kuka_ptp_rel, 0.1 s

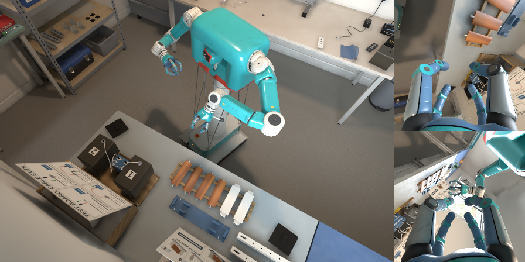R joints 0 42 -11 135 106 -55 -42, 290 -121 289, 9 99 -13, 18 11 98, 30, tips 0 -22 123, 22 0 123, 0 22 123, -21 0 123. L joints 56 66 -56 134 55 -82 -22, 427 227 235, 48 -9 -87, 19 98 1, 54, tips 0 34 123, 34 0 123, 0 -34 123, -34 0 123. Torso joints 469. Base. Camera 910 748 1337, -35 -39 -85, -75 66 2

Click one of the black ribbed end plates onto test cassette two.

R: PTP_REL {A1 -0.19, A2 0.04, A3 0.13, A4 0.13, A5 0.09, A6 -0.01, A7 -0.10}
R: GRIP(30.0)
L: PTP_REL {A1 0.06, A2 -0.03, A3 0.00, A4 0.20, A5 -0.04, A6 -0.17, A7 0.17}
L: GRIP(54.7)
SET_base({forward -11.5, left -0.5, turn_left 1.44})
